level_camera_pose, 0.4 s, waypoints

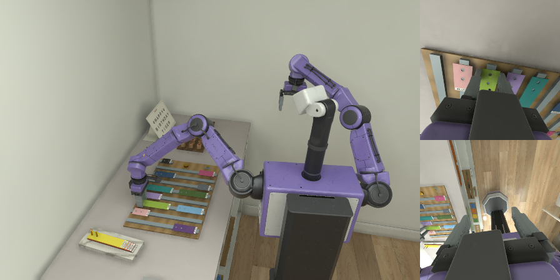R 386 729 1431, 0 100 0, 100 0 -9, 94. L -307 1119 1224, 0 100 0, 20 0 98, 39. Base. Camera 1998, 1 54 84, 100 -1 0
R596682608500600500600500491094 L423780556500600500520500598039 B500500500

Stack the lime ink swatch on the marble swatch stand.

L418766549500600500522500598033
